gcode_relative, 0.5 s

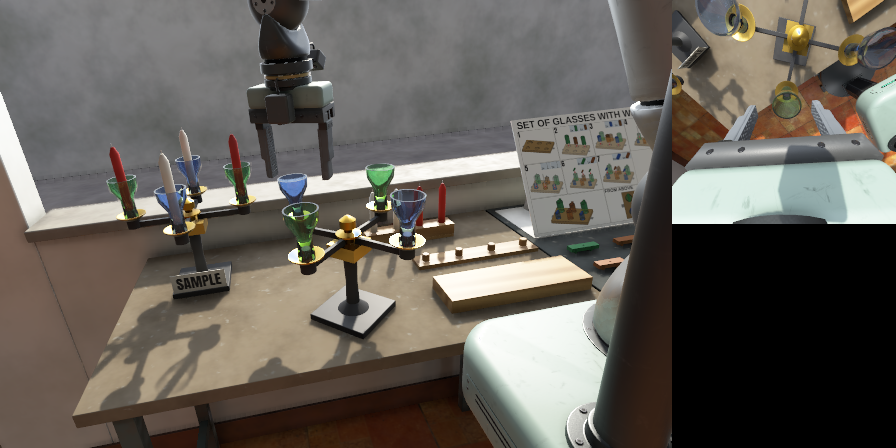R 332 370 315, 3 -1 -100, -50 -87 -1, 78. Base. Camera -282 416 488, 91 -14 -40, -18 -98 -7

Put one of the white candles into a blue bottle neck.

G91 G1 X110.8 Y-41.6 Z-13.8 A0.5 B0.5 C-0.2 S78.2
